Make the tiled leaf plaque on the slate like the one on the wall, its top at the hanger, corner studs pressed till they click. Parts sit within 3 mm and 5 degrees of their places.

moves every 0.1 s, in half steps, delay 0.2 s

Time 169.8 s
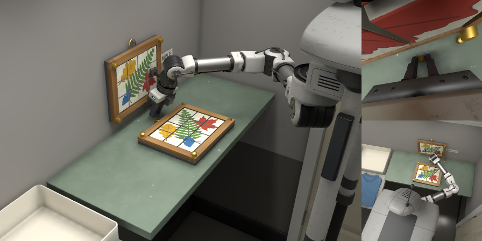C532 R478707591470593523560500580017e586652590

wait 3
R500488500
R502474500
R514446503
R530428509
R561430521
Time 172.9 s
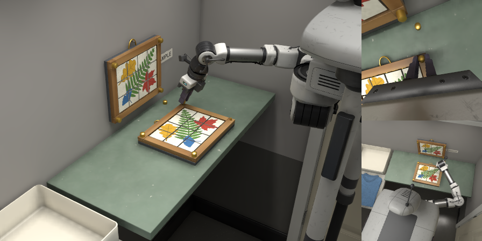C532 R505698599470593522559500581017e614649587

R500512500
R500514500
hold
hold
R500506500
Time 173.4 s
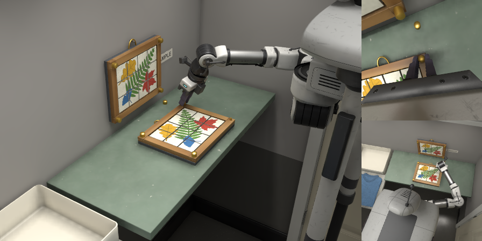C532 R505699599469592523559500581017e614649587

R500502500498500498513
R500500500
hold
hold
hold
hold
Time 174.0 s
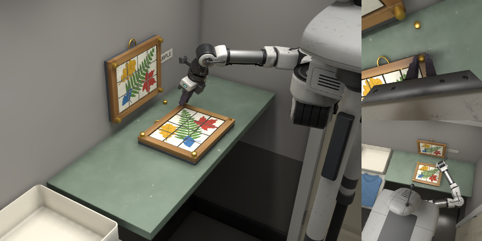C532 R505699599469593522559500581026e614649587

R500500500
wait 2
R500492500
R500482500
R500470500496500494500
R500466500491500486500
R500476500481500475500
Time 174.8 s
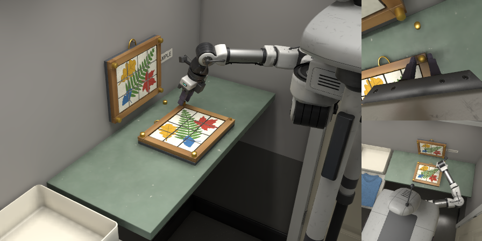C532 R505697599470593522559500581030e613647588

R500490500474500465500
R500504498474500465500e428484509
R500510498479500471500
R500512500485500481500
R500508500
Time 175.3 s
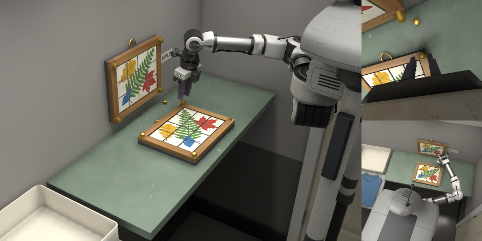C532 R506694599495600503559500580030e598641590

hold
R500502500500500500500
hold
R500502500
hold
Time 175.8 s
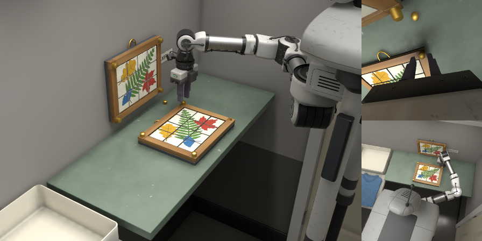C532 R506695599500600500559500580030e596641590

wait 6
R500500500500500500476
hold
hold
hold
hold
